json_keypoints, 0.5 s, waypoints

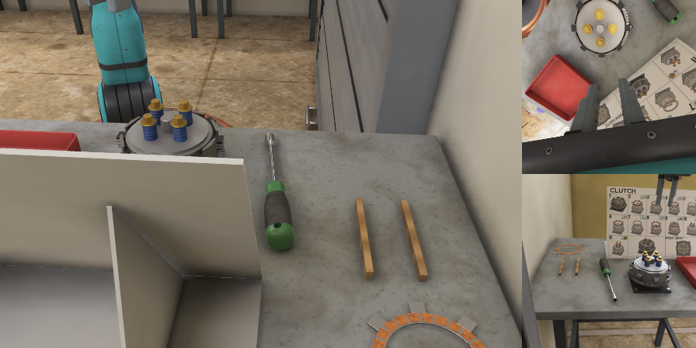R 611 151 258, 0 0 -100, 61 79 0, 25. Camera 1064 285 391, -79 2 -61, 3 100 0
{"arm": {"points": [610.5, 151.0, 378.2, 596.9, 133.1, 258.2, 624.1, 168.8, 258.1]}}

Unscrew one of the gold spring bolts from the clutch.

{"arm": {"points": [551.6, 167.6, 313.2, 529.5, 170.9, 193.2, 573.8, 163.6, 193.2]}}
